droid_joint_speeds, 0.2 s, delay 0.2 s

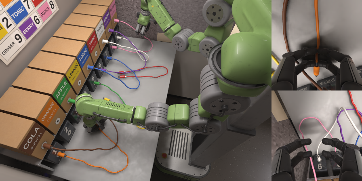R joints 32 -9 64 68 118 154 6, 466 -419 1002, 15 -3 -99, 20 98 0, 24, tips 18 -20 131, 18 20 131, -18 20 131, -18 -20 131. L joints 4 0 54 44 144 115 17, 560 221 859, 6 -4 -100, 52 86 0, 0, tips 19 8 131, 18 -7 130, -18 -9 129, -18 9 129. Torso joints 759. Base. Camera 221 503 1721, 19 -53 -83, -96 -27 -4

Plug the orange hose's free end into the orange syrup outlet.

[0.00, 0.00, 0.00, 0.00, 0.00, 0.00, 0.00, 0.80, 0.000, 0.000, 0.000, 0.000, 0.000, 0.000, 0.000, 0.000, 0.000, 0.000, 0.000, 0.000, 0.23, -0.25, 0.23, 0.12, -0.08, 0.18, -0.34, 1.00, 0.000, 0.000, 0.000, 0.000, 0.000, 0.000, 0.000, 0.000, 0.000, 0.000, 0.000, 0.000, 0.000, 0.000, 0.000, 0.00]
